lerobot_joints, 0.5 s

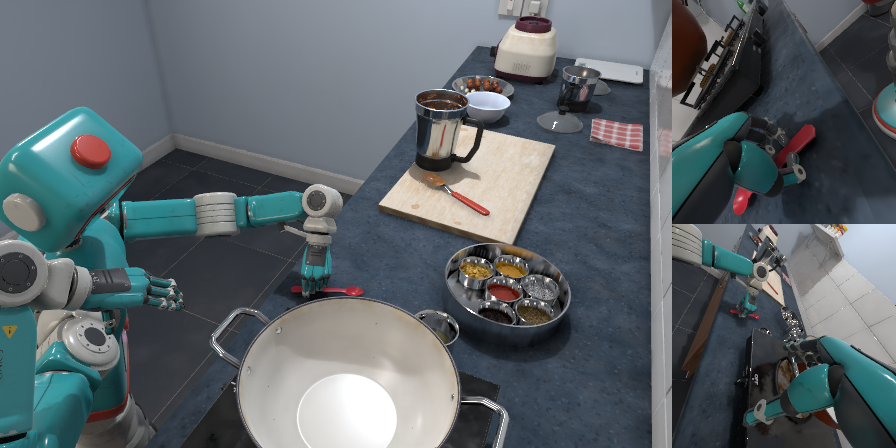R joints 52 103 40 126 134 -100 45, 159 -195 223, 15 13 -98, 96 20 17, 63, tips 10 -8 81, 14 69 82, 3 70 83, -8 70 80, -19 69 68. L joints 87 3 -49 43 91 -102 -71, 404 -12 6, -8 0 -100, 39 92 -3, 4, tips 11 -20 72, 12 -39 73, 4 -29 42, -7 -28 38, -15 -28 34. Torso joints 235. Camera 237 -654 655, 26 76 -60, 95 -32 0
{"right_j1.pos": 52.0, "right_j2.pos": 103.3, "right_j3.pos": 40.2, "right_j4.pos": 126.0, "right_j5.pos": 133.7, "right_j6.pos": -100.3, "right_j7.pos": 45.0, "right_grip.pos": 100, "right_thumb_x.pos": 9.9, "right_thumb_y.pos": -7.7, "right_thumb_z.pos": 81.3, "right_index_x.pos": 13.9, "right_index_y.pos": 69.4, "right_index_z.pos": 82.1, "right_middle_x.pos": 2.6, "right_middle_y.pos": 69.9, "right_middle_z.pos": 82.7, "right_ring_x.pos": -8.3, "right_ring_y.pos": 70.1, "right_ring_z.pos": 80.3, "right_little_x.pos": -18.6, "right_little_y.pos": 68.7, "right_little_z.pos": 67.6, "left_j1.pos": 87.3, "left_j2.pos": 2.5, "left_j3.pos": -48.9, "left_j4.pos": 43.1, "left_j5.pos": 91.0, "left_j6.pos": -101.8, "left_j7.pos": -70.7, "left_grip.pos": 7, "left_thumb_x.pos": 11.5, "left_thumb_y.pos": -19.9, "left_thumb_z.pos": 71.8, "left_index_x.pos": 12.4, "left_index_y.pos": -38.5, "left_index_z.pos": 72.6, "left_middle_x.pos": 3.9, "left_middle_y.pos": -29.5, "left_middle_z.pos": 42.4, "left_ring_x.pos": -6.6, "left_ring_y.pos": -27.8, "left_ring_z.pos": 37.8, "left_little_x.pos": -14.6, "left_little_y.pos": -27.7, "left_little_z.pos": 34.3, "t1.pos": 235.5}

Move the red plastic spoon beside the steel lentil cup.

{"right_j1.pos": 51.8, "right_j2.pos": 103.4, "right_j3.pos": 40.2, "right_j4.pos": 126.0, "right_j5.pos": 133.6, "right_j6.pos": -100.1, "right_j7.pos": 44.9, "right_grip.pos": 100, "right_thumb_x.pos": 9.8, "right_thumb_y.pos": -7.6, "right_thumb_z.pos": 81.3, "right_index_x.pos": 13.9, "right_index_y.pos": 69.4, "right_index_z.pos": 82.1, "right_middle_x.pos": 2.6, "right_middle_y.pos": 69.8, "right_middle_z.pos": 82.7, "right_ring_x.pos": -8.3, "right_ring_y.pos": 70.0, "right_ring_z.pos": 80.3, "right_little_x.pos": -18.6, "right_little_y.pos": 68.6, "right_little_z.pos": 67.6, "left_j1.pos": 86.5, "left_j2.pos": 2.4, "left_j3.pos": -49.2, "left_j4.pos": 42.9, "left_j5.pos": 90.4, "left_j6.pos": -101.3, "left_j7.pos": -71.4, "left_grip.pos": 0, "left_thumb_x.pos": 11.4, "left_thumb_y.pos": -24.9, "left_thumb_z.pos": 69.5, "left_index_x.pos": 12.4, "left_index_y.pos": -33.6, "left_index_z.pos": 70.4, "left_middle_x.pos": 3.8, "left_middle_y.pos": -29.4, "left_middle_z.pos": 42.5, "left_ring_x.pos": -6.6, "left_ring_y.pos": -27.9, "left_ring_z.pos": 37.8, "left_little_x.pos": -14.4, "left_little_y.pos": -27.7, "left_little_z.pos": 34.2, "t1.pos": 235.3}
